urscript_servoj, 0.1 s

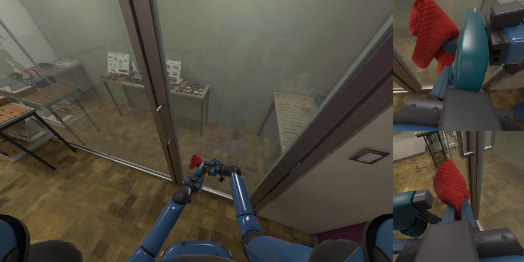R joints -1 5 82 65 -60 -79, 569 -31 174, 47 79 -39, 86 -51 0, 14. L joints -29 -11 99 3 -26 -3, 500 -21 152, 76 -44 -48, -51 -86 0, 38. Torso joints 757. Base. Camera 113 0 936, 71 0 -71, 0 -100 0
servoj([-0.0193, 0.0874, 1.4388, 1.1328, -1.0499, -1.3828]) # right
rq_move(216) # right
servoj([-0.5041, -0.1865, 1.7219, 0.0492, -0.4622, -0.0599]) # left
rq_move(153) # left
set_torso([0.757])
set_base([0.000, 0.000, 0.0000])

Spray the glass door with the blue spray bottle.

servoj([-0.0401, 0.0499, 1.4828, 1.1249, -1.0363, -1.3673]) # right
rq_move(231) # right
servoj([-0.5047, -0.1901, 1.7263, 0.0481, -0.4605, -0.0588]) # left
rq_move(179) # left
set_base([0.000, 0.000, 0.0006])
